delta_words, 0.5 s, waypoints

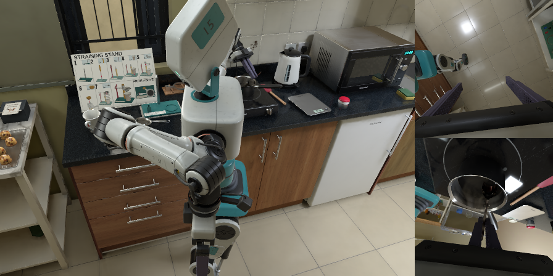R 289 774 1563, 49 61 -62, 77 2 64, 9. L 9 678 417, 0 100 0, -2 0 -100, 128. Base. Camera 1850, 2 62 79, 100 -3 0

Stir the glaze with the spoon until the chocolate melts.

R left 41 near 18 tipaway 0 close 9 L right 0 B500500500
